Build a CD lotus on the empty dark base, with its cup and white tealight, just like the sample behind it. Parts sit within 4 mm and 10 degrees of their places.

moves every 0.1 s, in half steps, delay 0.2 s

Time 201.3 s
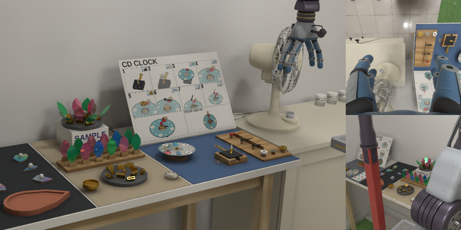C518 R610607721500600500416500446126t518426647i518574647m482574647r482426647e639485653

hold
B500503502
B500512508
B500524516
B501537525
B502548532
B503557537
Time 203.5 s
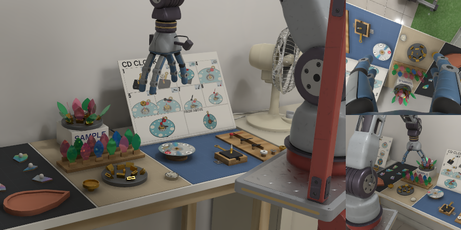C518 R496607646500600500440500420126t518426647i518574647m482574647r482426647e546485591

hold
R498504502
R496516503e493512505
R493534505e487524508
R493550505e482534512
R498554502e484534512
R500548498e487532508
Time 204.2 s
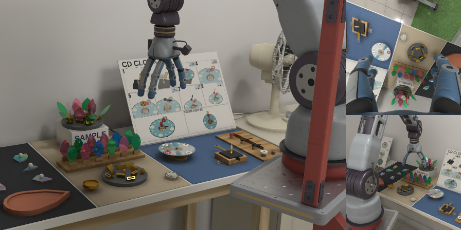C518 R495612646500600500440500420126t518426647i518574647m482574647r482426647e544487592

R502546498e489532507
R502542498e491532505
R502546498e491532505
R502542496e494532503
R504540499e496532501
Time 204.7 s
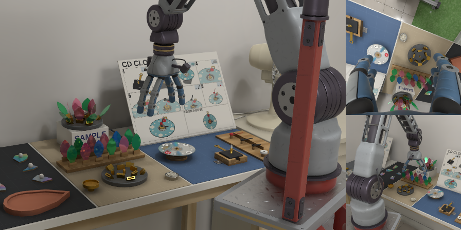C518 R495624646500600500440500420126t518426647i518574647m482574647r482426647e541495595

R504534497e498530498
R504518497e503520494
hold
R502500498
hold
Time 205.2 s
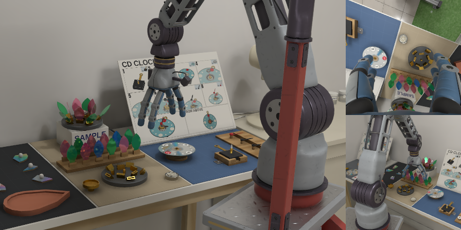C518 R496632646500600500440500420126t518426647i518574647m482574647r482426647e540503594

R500502500
hold
R498500500500502500500t500502500i500498500m500498500r500502500
R491502495500506500500t500506500i500494500m500494500r500506500
R479502487500512500500t500509500i500491500m500491500r500509500
R461502477500522500500t500511500i500490500m500490500r500510500
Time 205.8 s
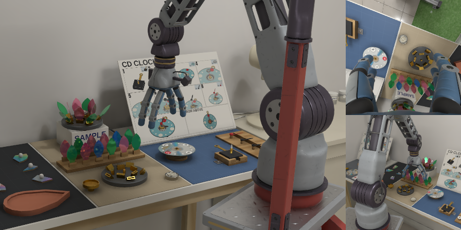C518 R496632645500600500439500421126t518427647i518573647m482573647r482427647e541503594

R444504465500532500500t500510500i500490500m500490500r500510500
R423512454500544500500t500507500i500489500m500489500r500511500
R410518447500552500500t500505500i500489500m500489500r500511500
R400526441500558500500t500505500i500489500m500489500r500511500
R399532439500560500500t500506500i500489500m500489500r500511500
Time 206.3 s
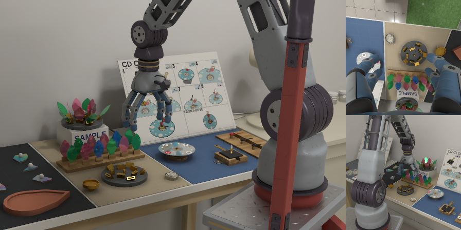C518 R483633637500600501420500440099t518442647i518557647m482557647r482443647e535504592

R401542439500558500500t500507500i500489500m500489500r500511500
R406550442500556502500t500508500i500489500m500489500r500511500
R416554449500550502500t500508500i500489500m500489500r500511500
R429556457500542502500t500509500i500488500m500488500r500512500
R446554467500532502500t500509500i500494500m500494500r500506500
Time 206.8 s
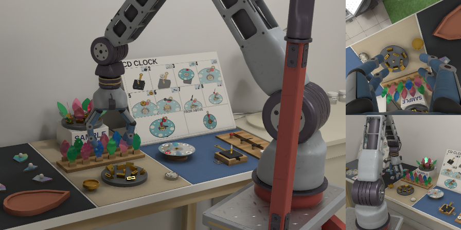C518 R458643622501600500401501486073t518452647i518541647m482541647r482459647e518512590

R463548477500522502500t500509500i500495500m500495500r500505500
R477536487500514502500t500509500i500496500m500496500r500504500
R489522493500508500500t500505500
R496510498t500505500
Rt500503499i500496499m500496499r500504499
